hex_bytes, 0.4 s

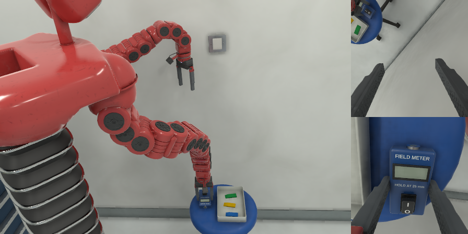R 30 1126 1120, 0 99 10, -100 0 6, 57. L -10 629 1391, 0 100 0, -62 0 78, 80. Camera 1705, -5 50 86, 99 10 0

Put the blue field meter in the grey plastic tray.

7BC7EF59B7E57FA80867B7FA7FF804800800800000
